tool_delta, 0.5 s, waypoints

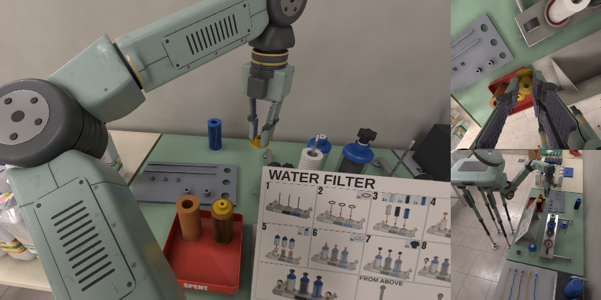R 78 256 396, 0 100 -1, 83 0 -56, 19. Base. Camera 545, 0 61 79, 100 0 0

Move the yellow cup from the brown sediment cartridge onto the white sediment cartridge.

R647601502500501466494 B500500500
